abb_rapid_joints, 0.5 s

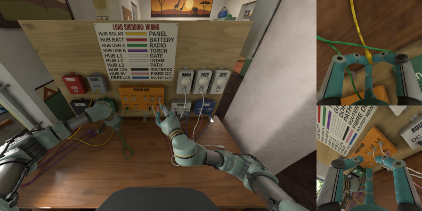R joints 47 27 -68 132 3 -89 -98, 544 -22 258, 95 31 1, 6 -16 -99, 33, tips 0 -24 146, 21 12 146, -21 12 147. L joints 66 44 -70 90 81 -88 -23, 631 290 62, 43 1 -90, 4 100 3, 9, tips 0 15 133, 8 -7 131, -9 -8 131. Torso joints 359. Base. Head 0 36. Camera 113 2 609, 81 0 -59, 0 -100 0
T_ROB_R: MoveAbsJ [47.3,26.8,-68.2,132.2,2.6,-89.3,-97.8], vmax, fine, tool0;
T_ROB_R: g_MoveTo 32.6;
T_ROB_R: Set_thumb [0.0,-24.4,146.4];
T_ROB_R: Set_index [20.7,12.5,146.4];
T_ROB_R: Set_middle [-21.0,12.1,146.7];
T_ROB_L: MoveAbsJ [65.7,44.3,-70.1,89.8,80.6,-87.9,-22.8], vmax, fine, tool0;
T_ROB_L: g_MoveTo 9.2;
T_ROB_L: Set_thumb [0.0,14.9,132.7];
T_ROB_L: Set_index [8.2,-6.9,130.8];
T_ROB_L: Set_middle [-9.4,-7.6,131.1];
Set_torso [358.8];
Set_base [0.0,0.0,0.0];
Set_head [0.1,36.0];

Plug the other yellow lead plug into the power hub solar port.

T_ROB_R: MoveAbsJ [47.4,26.8,-68.2,132.1,2.6,-89.3,-97.7], vmax, fine, tool0;
T_ROB_R: g_MoveTo 32.8;
T_ROB_R: Set_thumb [0.0,-24.8,147.1];
T_ROB_R: Set_index [20.4,12.4,146.3];
T_ROB_R: Set_middle [-21.9,12.6,146.8];
T_ROB_L: MoveAbsJ [68.5,48.3,-69.5,98.7,83.0,-91.9,-17.3], vmax, fine, tool0;
T_ROB_L: g_MoveTo 0.0;
T_ROB_L: Set_thumb [0.0,9.2,129.4];
T_ROB_L: Set_index [5.2,-2.9,128.8];
T_ROB_L: Set_middle [-5.4,-2.6,128.1];
